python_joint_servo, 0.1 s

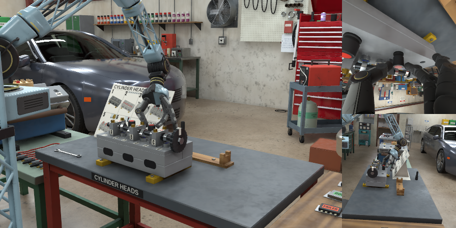R joints 34 48 11 100 -35 69 75, 501 -351 167, -60 -18 -78, 25 -97 2, 30, tips 0 -29 175, 30 94 176, 0 24 178, -30 95 176. Torso joints 608. Camera -808 -1011 524, 89 39 -21, 40 -92 0
arm.servo_j([0.600, 0.843, 0.187, 1.752, -0.614, 1.198, 1.306])
arm.gripper.move(0.030)
arm.move_thumb(0.000, -0.029, 0.175)
arm.move_index(0.030, 0.094, 0.176)
arm.move_middle(0.000, 0.024, 0.178)
arm.move_ring(-0.030, 0.095, 0.176)
torso.move(0.608)

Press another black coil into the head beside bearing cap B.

arm.servo_j([0.632, 0.789, 0.221, 1.726, -0.569, 1.237, 1.200])
arm.gripper.move(0.055)
arm.move_thumb(0.000, -0.044, 0.176)
arm.move_index(0.030, 0.111, 0.167)
arm.move_middle(0.000, 0.038, 0.178)
arm.move_ring(-0.030, 0.112, 0.167)
